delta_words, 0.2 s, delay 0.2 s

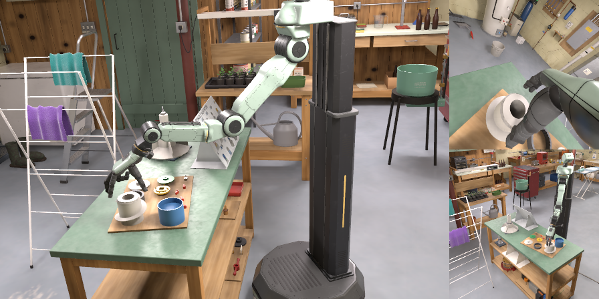R -451 836 1605, 0 100 0, -98 0 -18, 115, tips 19 -13 148, 30 125 149, 8 126 149, -13 48 79. Base. Camera 982, -3 39 92, 100 7 0

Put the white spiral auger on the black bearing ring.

R right 1 down 14 ccw 1 close 3t500503501i500496501m500496500r500500500 B500500500
